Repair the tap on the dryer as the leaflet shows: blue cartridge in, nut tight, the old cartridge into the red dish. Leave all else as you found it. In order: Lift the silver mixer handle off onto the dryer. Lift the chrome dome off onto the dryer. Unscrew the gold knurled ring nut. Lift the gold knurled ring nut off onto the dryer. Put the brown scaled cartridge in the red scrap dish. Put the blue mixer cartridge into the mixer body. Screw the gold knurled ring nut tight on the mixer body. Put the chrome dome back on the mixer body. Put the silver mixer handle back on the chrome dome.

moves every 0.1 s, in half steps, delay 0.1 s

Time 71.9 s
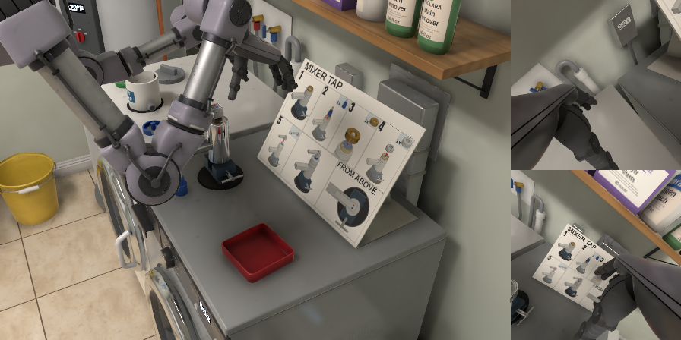C535 R494618497500600500588500548096t515488623i526605624m505606625r484606622l460602603e447627435 L471666605500600500412500452096t515512623i526395624m505394625r484394622l460398603e386631546

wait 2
Lr501511501l500502501
Lr504542494l505524507
Lr505563467l511553495
Lr503550447l512560467
Lr501522458l507538454
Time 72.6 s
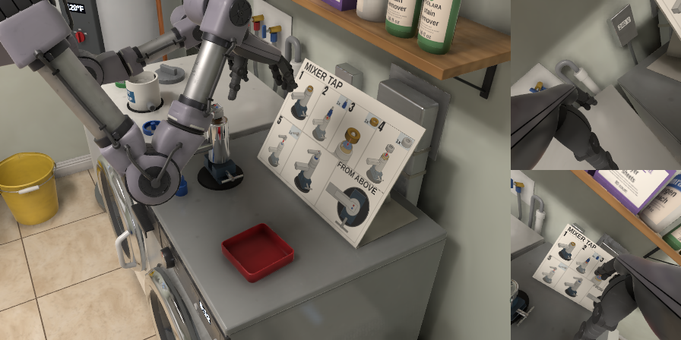C535 R494618497500600500588500548096t515488623i526605624m505606625r484606622l460602603e447627435 L471666605500600500412500452096t515512623i526395624m505394625r489450602l469440606e386631546

Lr500504480l501510466
Lr500501493l499498485
Lr500500495l500499494
R500494500 L500494500r500499496
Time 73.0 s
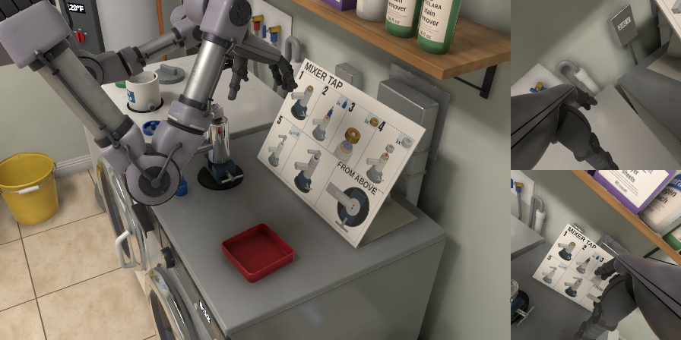C535 R494618497500600500588500548096t515488623i526605624m505606625r484606622l460602603e447627435 L471666605500600500412500452096t515512623i526395624m505394625r489461569l473462562e386631546

R500482500e500482500 L500482500e500482500
R500464500e500464500 L500464500l500500499e500464500
R502450500e502452500 L502450500e500454500
R500446500e507452504 L500446500e502454500
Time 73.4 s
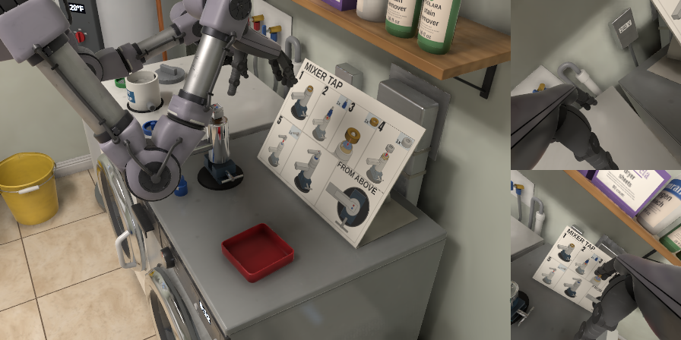C535 R494614497500600500588500548096t515488623i526605624m505606625r484606622l460602603e448624435 L471662605500600500412500452096t515512623i526395624m505394625r489460566l473462560e386628546

R500452500e505454503 L500452500e502456500
R500456500e502456500 L500456500e500456500
R500458500e500456500 L500458500e500456500
R500464500e495460497 L500462500e498456500
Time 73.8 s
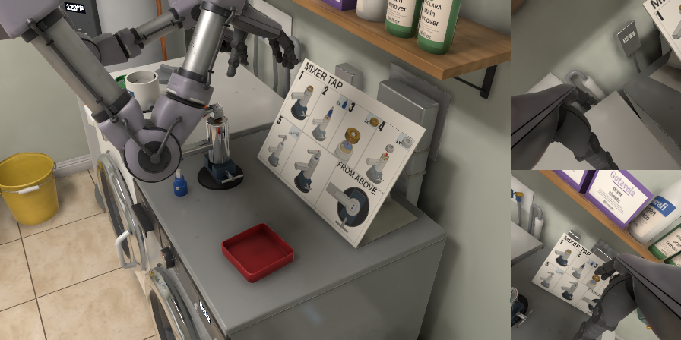C535 R494603497500600500588500548096t515488623i526605624m505606625r484606622l460602603e449612435 L471651605500600500412500452096t515512623i526395624m505394625r489460566l473462560e386616546

R500480500e489472495 L500480500e496468499
hold
hold
hold
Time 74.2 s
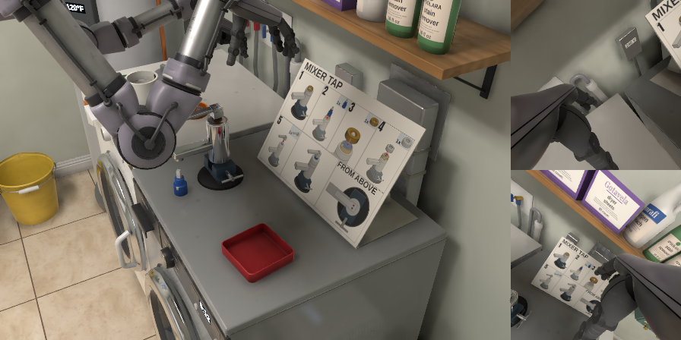C535 R494599497500600500588500548096t515488623i526605624m505606625r484606622l460602603e447608435 L471647605500600500412500452096t515512623i526395624m505394625r489460566l473462560e386612546

hold
L500486500500534500500t500499500i500501500m500501500
L500474500500570500500t500496501i500504501m500504500
L499466504500588500500t500493501i499507501m500508500
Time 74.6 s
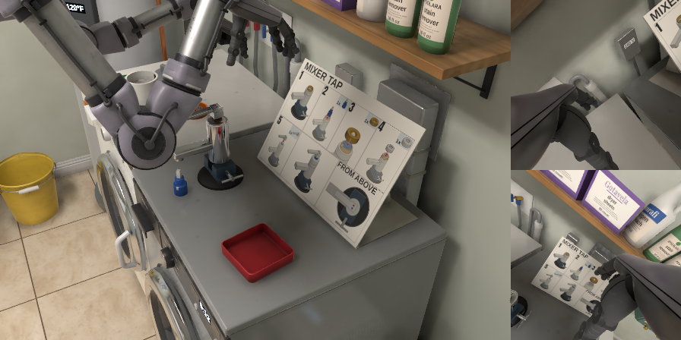C535 R494599497500600500588500548096t515488623i526605624m505606625r484606622l460602603e447608435 L471647604500600500409500459096t515512623i526395625m505394625r489460566l473462560e386612548

L500470502500590500500t500491501i499509501m500510500
L500472500498590500500t500490500i499510500m500510500
L500474502498592500500t500490500i499510500m500510500
L500474502498590500500t500489500i499510500m500511500
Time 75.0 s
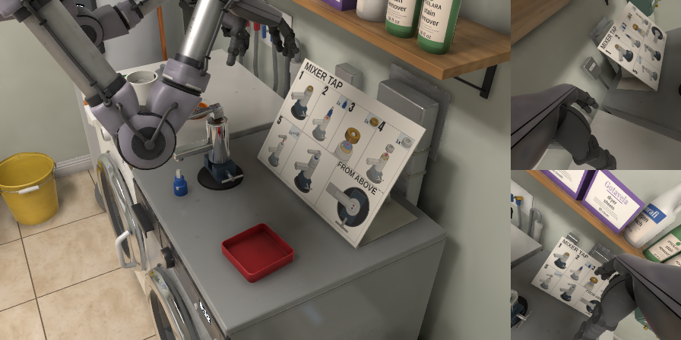C535 R494599497500600500588500548096t515488623i526605624m505606625r484606622l460602603e447608435 L471641605500600501402500519081t515502624i525406626m505405625r489460566l473462560e386609563

L500474500498590500500t500489500i499510500m500511500
L500470500498590500500t500489500i499510500m500511500
L500470502498582501500t500495500i500501500m500502500
L500478502500554502500t501481498i499507499m500508498r500500498l500500498
